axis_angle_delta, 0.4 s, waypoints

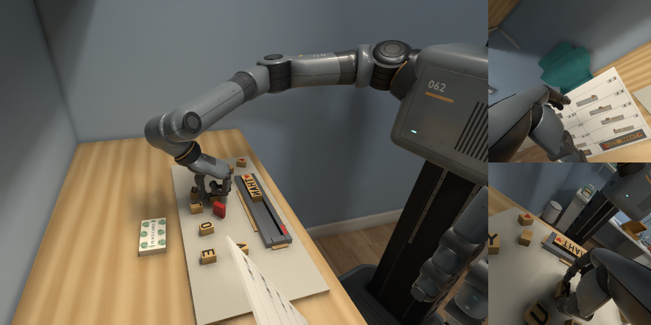R 544 -301 39, 0 0 -100, -92 38 0, 17, tips 17 23 123, 25 68 125, 6 44 75, -13 40 67. L 559 210 340, 0 0 -100, -100 0 0, 96, tips 17 13 122, 29 -106 123, 6 -107 125, -18 -107 121. Base. Camera 794 233 509, -45 -72 -53, -86 51 4

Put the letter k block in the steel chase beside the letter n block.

right position: -0.2 0.1 0.8; rotation: 0.00 0.00 -1.00 4.7; gripper: 0.0; thumb: 0.0 0.6 -0.1; index: -0.1 -0.8 -0.2; middle: 0.0 0.0 -0.1; ring: 0.0 0.0 -0.1
left position: 0.0 0.0 0.0
base: 0.0 0.0 0.0
